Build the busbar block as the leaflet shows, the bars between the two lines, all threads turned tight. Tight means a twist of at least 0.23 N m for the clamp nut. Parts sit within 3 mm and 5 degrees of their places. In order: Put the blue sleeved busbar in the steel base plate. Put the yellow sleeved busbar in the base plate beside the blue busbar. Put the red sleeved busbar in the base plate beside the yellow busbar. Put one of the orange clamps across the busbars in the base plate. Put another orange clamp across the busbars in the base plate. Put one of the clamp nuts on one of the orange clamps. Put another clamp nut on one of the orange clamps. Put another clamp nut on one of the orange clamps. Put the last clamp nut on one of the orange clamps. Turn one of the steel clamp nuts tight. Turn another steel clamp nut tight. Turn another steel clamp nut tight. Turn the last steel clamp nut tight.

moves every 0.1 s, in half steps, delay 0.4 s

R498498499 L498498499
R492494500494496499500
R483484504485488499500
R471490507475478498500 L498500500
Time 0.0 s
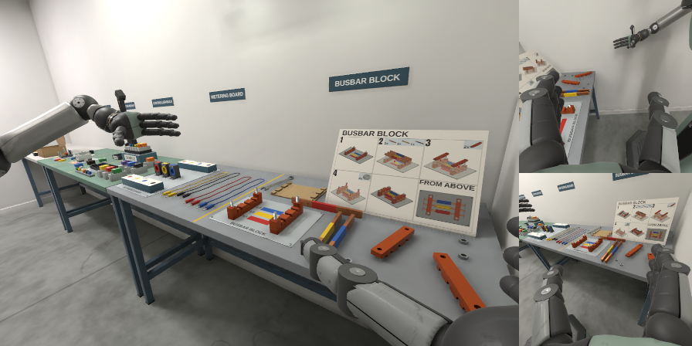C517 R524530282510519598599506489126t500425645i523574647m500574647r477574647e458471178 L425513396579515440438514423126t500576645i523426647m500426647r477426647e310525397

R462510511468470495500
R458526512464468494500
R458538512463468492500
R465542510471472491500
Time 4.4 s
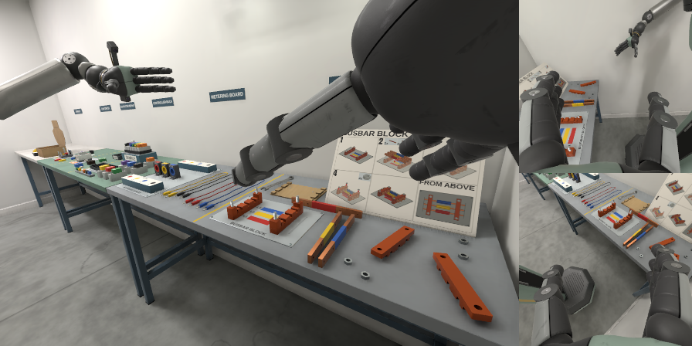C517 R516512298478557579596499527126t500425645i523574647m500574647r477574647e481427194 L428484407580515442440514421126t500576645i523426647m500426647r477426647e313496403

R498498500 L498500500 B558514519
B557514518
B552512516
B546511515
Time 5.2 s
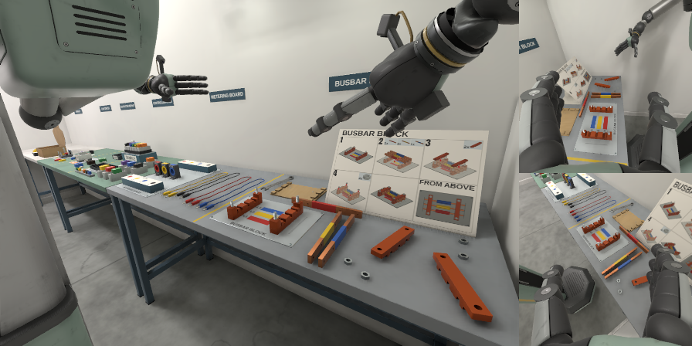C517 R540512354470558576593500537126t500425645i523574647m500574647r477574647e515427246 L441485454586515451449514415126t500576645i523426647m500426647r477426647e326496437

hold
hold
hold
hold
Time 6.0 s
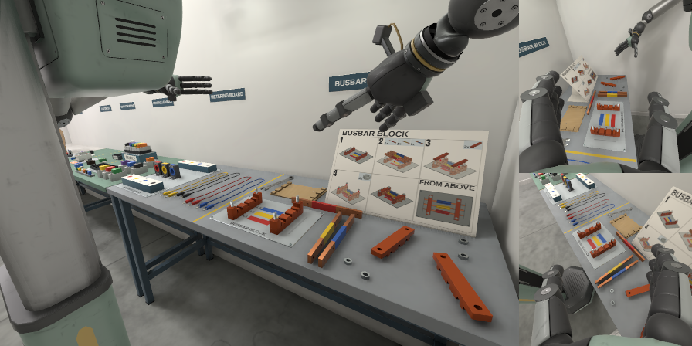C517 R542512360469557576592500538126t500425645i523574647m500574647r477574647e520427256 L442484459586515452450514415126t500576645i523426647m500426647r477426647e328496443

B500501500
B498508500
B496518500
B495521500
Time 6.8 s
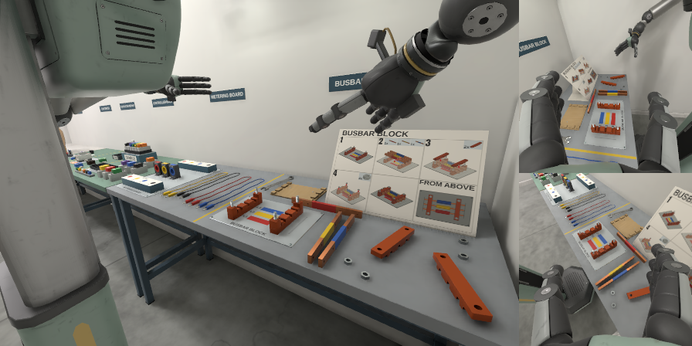C517 R537512363469557576592500538126t500425645i523574647m500574647r477574647e514427258 L437484461586515452450514415126t500576645i523426647m500426647r477426647e322496445

hold
hold
hold
hold
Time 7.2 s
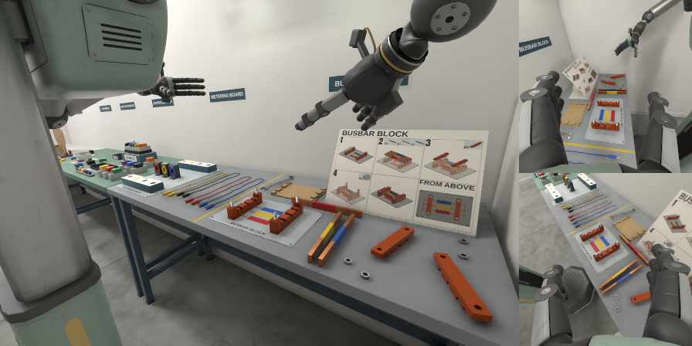C517 R536512364469557576592500538126t500425645i523574647m500574647r477574647e514427259 L436484462586515452450514415126t500576645i523426647m500426647r477426647e322496446

hold
hold
R507502502497490497500t500501500i500499500m500499500r500499500
R508504508496478491500t500504500i500496500m500496500r500496500
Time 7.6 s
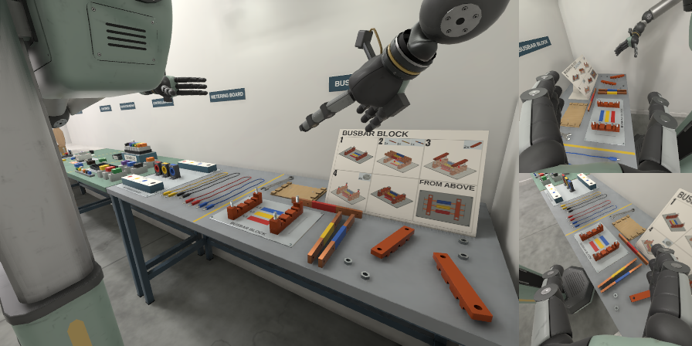C517 R535512364469557576592500538126t500425645i523574647m500574647r477574647e514427259 L435484462586515452450514415126t500576645i523426647m500426647r477426647e322496446

R510508514495472487500t500508500i500492500m500492500r500492500
R509514518492468483500t500510500i500490500m500490500r500490500
R511520520493464481500t500510500i500489500m500489500r500489500
R513524519493462481500t500509500i500489500m500489500r500489500
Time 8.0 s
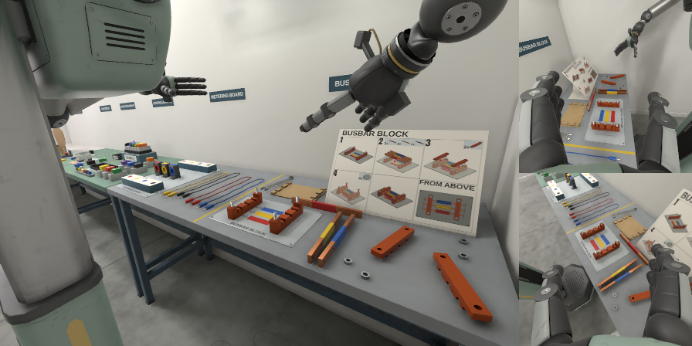C517 R536513365465560572589498545126t500426645i523572647m500572647r477572647e518428261 L436484462586515452450514415126t500576645i523426647m500426647r477426647e322496446

R513526519495460481500t500507499i500489499m500489499r500489499
R511528520497460478500t500506499i500489499m500489499r500489499
R511530520497460478500t500506500i500489500m500489500r500489500
R511532520499460478500t500507500i500489500m500489500r500489500
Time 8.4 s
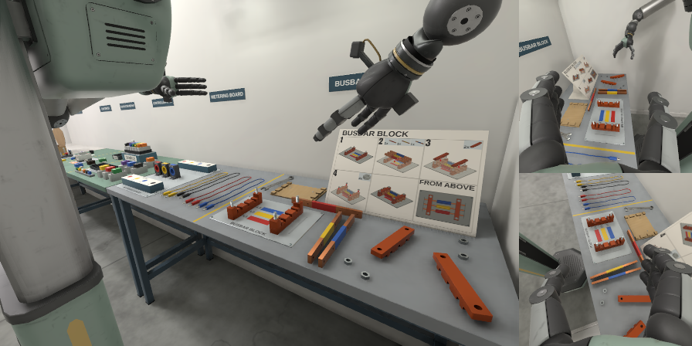C517 R539517368456568558573490567105t500437646i523559647m500559647r477559647e530432269 L436484462586515452450514415126t500576645i523426647m500426647r477426647e322496446

R511532520501458477500t500508499i500489500m500489500r500489500
R511534520501458479500t500509500i500488500m500488500r500488500
R511536520503460479500t500510500i500488500m500488500r500488500
R513536519505460478500t500510500i500488500m500488500r500488500
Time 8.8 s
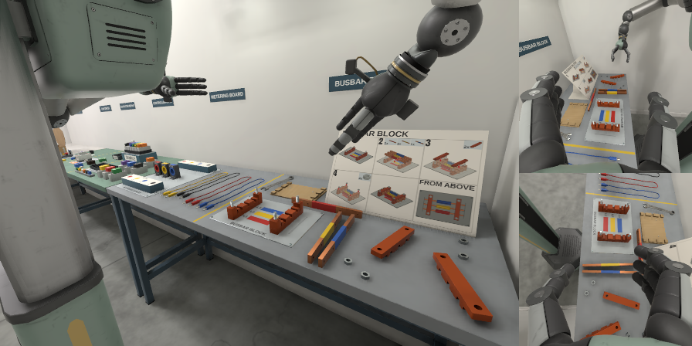C517 R542525373452576543547481586085t500443645i523547647m500547647r477547647e541440280 L436484462586515452450514415126t500576645i523426647m500426647r477426647e322496446

R512538518507460478500t500510500i500488500m500488500r500488500
R511540518507460480500t500510500i500488500m500488500r500488500
R511544518510458481500t500510500i500489500m500489500r500489500
R511546520512460481500t500511500i500495500m500495500r500495500
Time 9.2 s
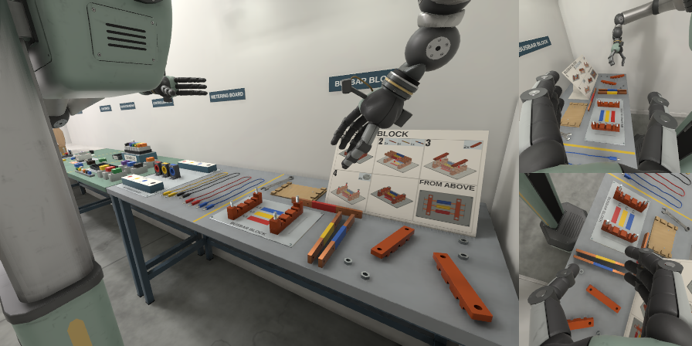C517 R545533377453583530514473595062t500453645i523533647m500533647r477533647e548450291 L436484462586515452450514415126t500576645i523426647m500426647r477426647e322496445

R511548520512460481500t500512500i500496500m500496500r500496500
R511548518512460483500t500512500e511520538
R512554518515458484500t500512500
R512558518517460486500t500510497i500494498m500494498r500494498
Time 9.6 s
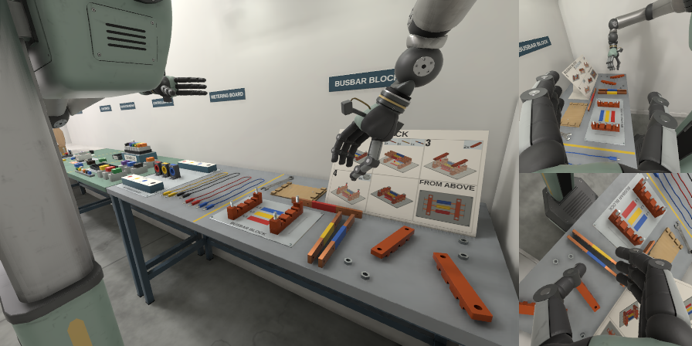C517 R548543381457587523480467592040t500464645i523521647m500521647r477521647e552457300 L436484462586515452450514415126t500576645i523426647m500426647r477426647e322496445

R510566516516462488500t500501500i500499500m500499500r500499500
R510570516516466488500t500502500
R509568512514470490500t500507499i500498500m500498500r500498500
R506566509512476491500t500519493i500491497m500491497r500491497
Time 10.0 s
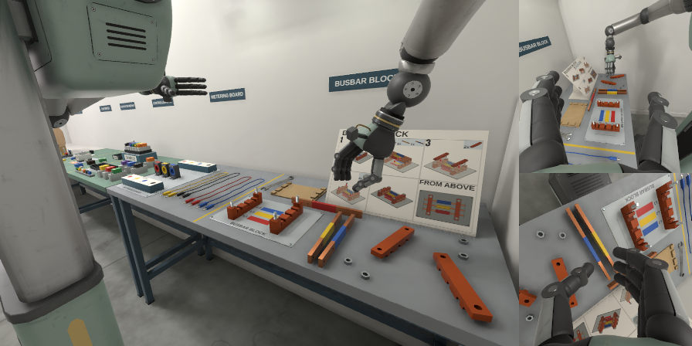C517 R551555385460590519450461577025t500476645i523519646m500519646r477519646e554462308 L436484462586515452450514415126t500576645i523426647m500426647r477426647e321496445

R503558505509484494500t500501500i500501500m500501500r500501500
R502550501505490497500
R500532502i500506502m500506502r500506502
R498518499t500495502
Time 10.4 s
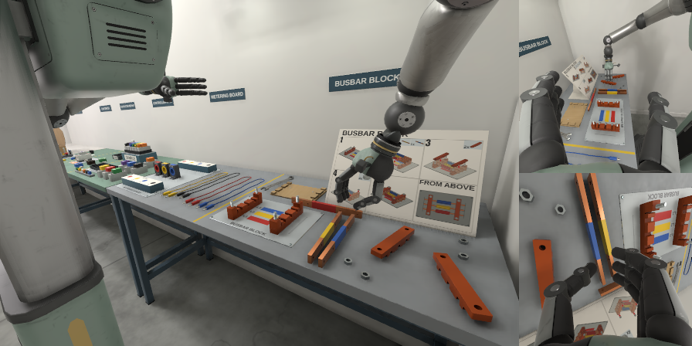C517 R553571388462590520431458559015t500483643i523516646m500516646r477516646e554469315 L436484462586515452450514415126t500576645i523426647m500426647r477426647e321496445

R500506500
R500500500
hold
hold
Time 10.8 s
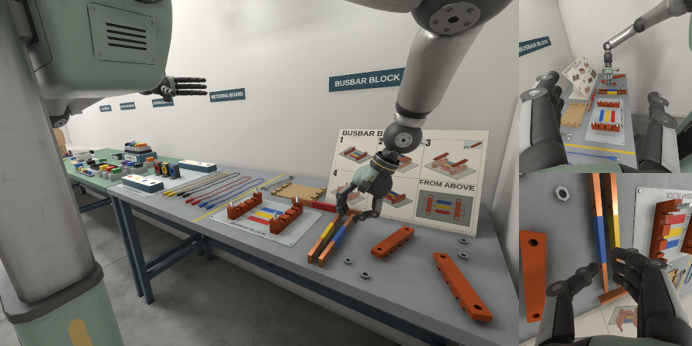C517 R553579389462590520428457555020t500480644i523518646m500518646r477518646e553473318 L436484462586515452450514415126t500576645i523426647m500426647r477426647e321496445

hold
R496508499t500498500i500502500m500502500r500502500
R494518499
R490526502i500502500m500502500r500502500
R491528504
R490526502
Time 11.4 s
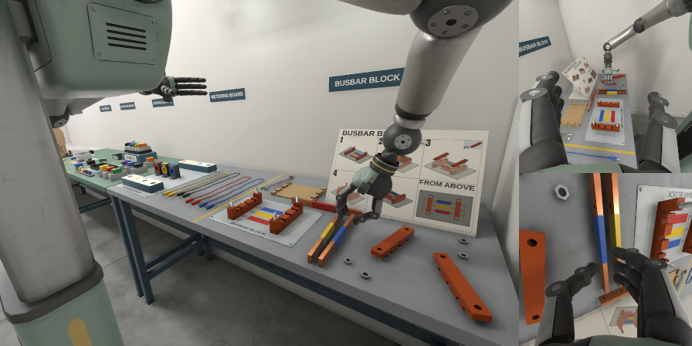C517 R554579389462590520428457555021t500479645i523519647m500519647r477519647e553473319 L436484462586515452450514415126t500576645i523426647m500426647r477426647e321496445

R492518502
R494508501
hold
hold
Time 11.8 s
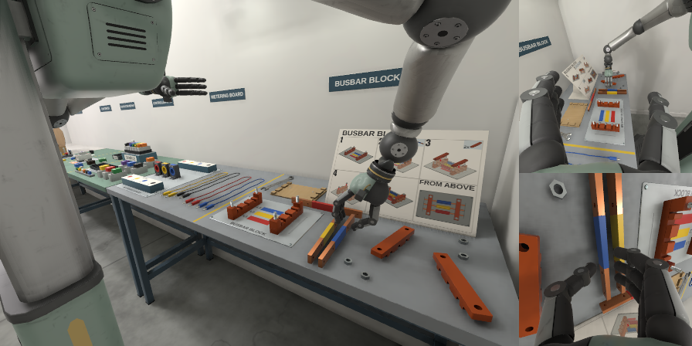C517 R552585390462590520428457555025t500478645i523521647m500521647r477521647e552477321 L436484462586515452450514415126t500576645i523426647m500426647r477426647e321496445

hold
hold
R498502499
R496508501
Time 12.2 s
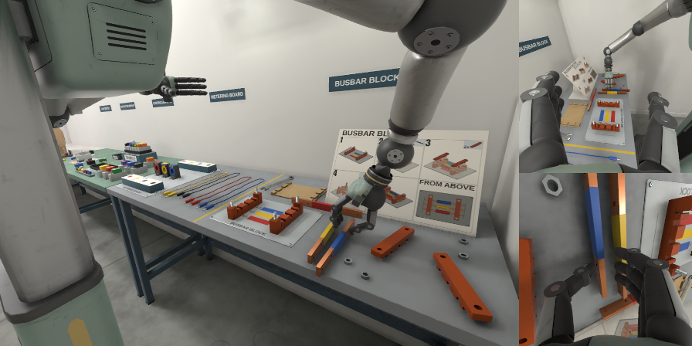C517 R551587390462590520428457555025t500477645i523521647m500521647r477521647e552478321 L436484462586515452450514415126t500576645i523426647m500426647r477426647e321496445

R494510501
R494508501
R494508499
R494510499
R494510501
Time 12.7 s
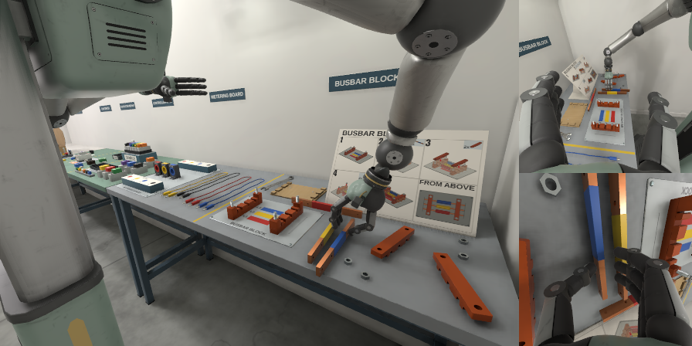C517 R551589390462590520428457555025t500477645i523521647m500521647r477521647e551478322 L436484462586515452450514415126t500576645i523426647m500426647r477426647e321496445

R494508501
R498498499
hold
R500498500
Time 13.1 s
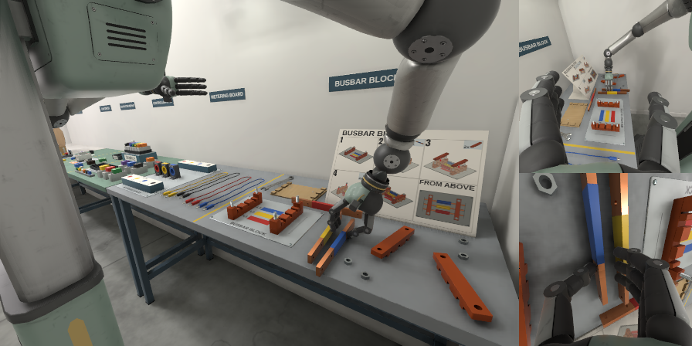C517 R550591391462590520428458555025t500477645i523521647m500521647r477521647e551480323 L436484462586515452450514415126t500576645i523426647m500426647r477426647e322496445

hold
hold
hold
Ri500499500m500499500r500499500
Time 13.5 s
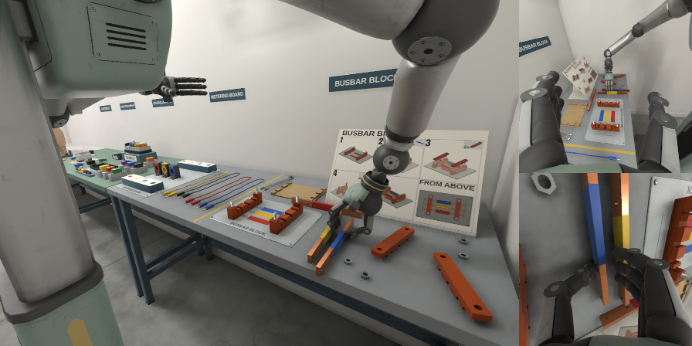C517 R550591391462590520428458555025t500478645i523521647m500521647r477521647e551480323 L436484462586515452450514415126t500576645i523426647m500426647r477426647e322496445

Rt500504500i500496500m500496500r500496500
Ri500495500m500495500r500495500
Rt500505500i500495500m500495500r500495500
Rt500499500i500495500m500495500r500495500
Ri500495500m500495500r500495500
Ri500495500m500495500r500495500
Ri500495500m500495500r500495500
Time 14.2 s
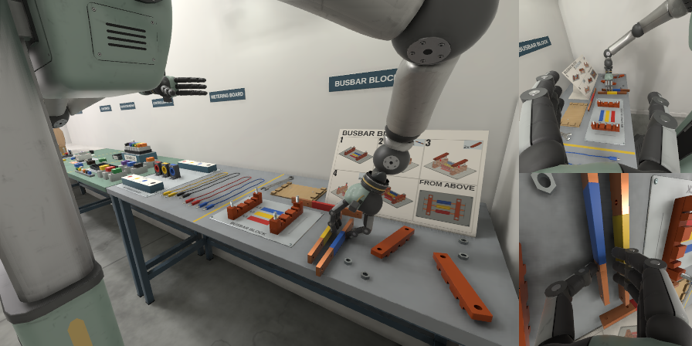C517 R550591391462590520428458555018t500480645i523516647m500516647r477516647e551480323 L436484462586515452450514415126t500576645i523426647m500426647r477426647e321496445

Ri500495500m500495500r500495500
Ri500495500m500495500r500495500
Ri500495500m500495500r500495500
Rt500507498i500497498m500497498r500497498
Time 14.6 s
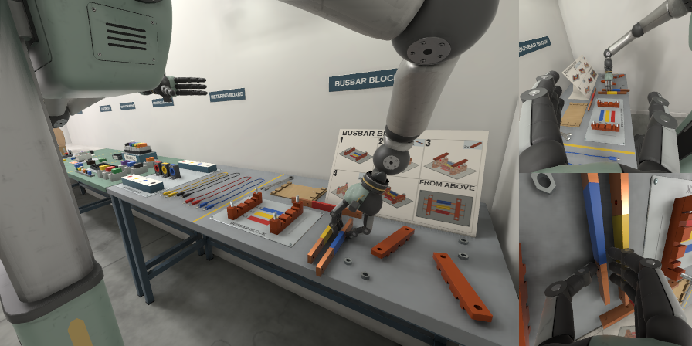C517 R550591391462590520428457555015t500478645i523511647m500511647r477511647e551480323 L436484462586515452450514415126t500576645i523426647m500426647r477426647e321496445

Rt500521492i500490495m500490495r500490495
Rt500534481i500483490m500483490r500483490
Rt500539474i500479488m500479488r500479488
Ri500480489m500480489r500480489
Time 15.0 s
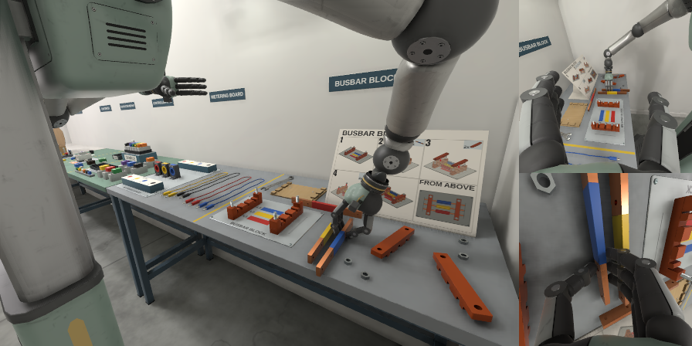C517 R550591391462590520428457555009t500480645i523507646m500506646r477506646e551480323 L436484462586515452450514415126t500576645i523426647m500426647r477426647e321496445

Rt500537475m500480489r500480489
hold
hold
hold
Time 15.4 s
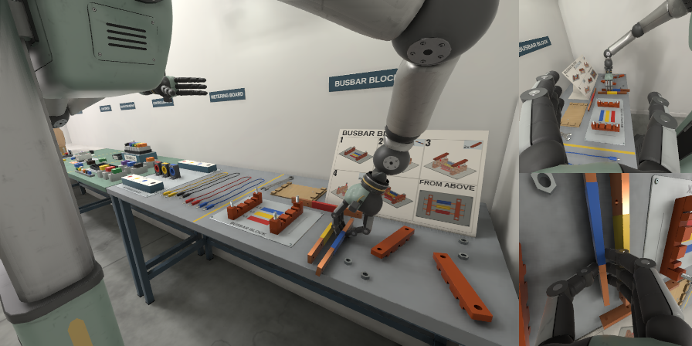C517 R550591391462590520428457555004t500483643i523505645m500505645r477505645e551480323 L436484462586515452450514415126t500576645i523426647m500426647r477426647e321496445

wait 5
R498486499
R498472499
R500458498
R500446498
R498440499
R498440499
